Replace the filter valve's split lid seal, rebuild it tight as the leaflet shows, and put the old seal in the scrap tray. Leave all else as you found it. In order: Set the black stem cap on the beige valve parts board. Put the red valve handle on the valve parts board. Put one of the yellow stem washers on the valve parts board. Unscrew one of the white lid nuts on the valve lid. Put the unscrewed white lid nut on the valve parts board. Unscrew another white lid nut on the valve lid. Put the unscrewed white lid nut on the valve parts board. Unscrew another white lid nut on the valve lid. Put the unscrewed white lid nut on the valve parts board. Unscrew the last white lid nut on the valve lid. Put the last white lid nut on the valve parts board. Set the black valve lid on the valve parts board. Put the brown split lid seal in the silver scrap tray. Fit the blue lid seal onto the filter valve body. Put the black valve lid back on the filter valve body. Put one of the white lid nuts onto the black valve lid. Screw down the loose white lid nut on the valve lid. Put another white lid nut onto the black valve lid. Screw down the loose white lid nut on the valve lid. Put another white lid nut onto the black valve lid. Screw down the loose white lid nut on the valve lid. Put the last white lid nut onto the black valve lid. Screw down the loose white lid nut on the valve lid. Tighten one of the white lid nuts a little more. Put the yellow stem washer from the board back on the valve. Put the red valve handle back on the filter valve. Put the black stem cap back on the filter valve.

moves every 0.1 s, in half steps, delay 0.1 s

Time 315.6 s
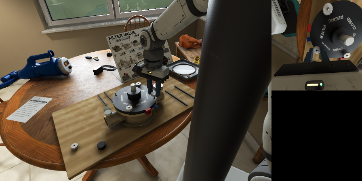C535 R509599380500600500421500562025e552496312

hold
R500502500
R500510500
R500516500
R500512500
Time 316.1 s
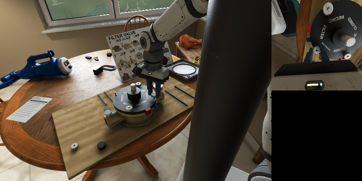C535 R509601380500600500421500562025e552496313

R500504500500506500500
R500504500500544500500
R500504500500586500500
R500504500500604500500
